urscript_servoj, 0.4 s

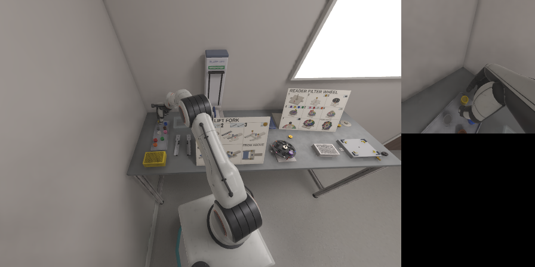R joints -7 54 69 35 28 -34, 851 203 38, -4 34 -94, 99 11 0, 27, tips 21 33 177, 22 100 178, 9 62 105, -14 57 93, -30 55 84. Torso joints 503. Base. Camera 17 133 767, 62 -20 -76, -31 -95 0
servoj([-0.1187, 0.9438, 1.2049, 0.6133, 0.4822, -0.5913])
rq_move(204)
set_thumb([0.021, 0.033, 0.177])
set_index([0.022, 0.100, 0.178])
set_middle([0.009, 0.062, 0.105])
set_ring([-0.014, 0.057, 0.093])
set_little([-0.030, 0.055, 0.084])
set_torso([0.503])
set_base([0.000, 0.000, 0.0000])

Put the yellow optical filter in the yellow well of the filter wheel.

servoj([-0.1190, 0.9605, 1.2044, 0.6427, 0.4666, -0.6155])
set_thumb([0.022, 0.033, 0.177])
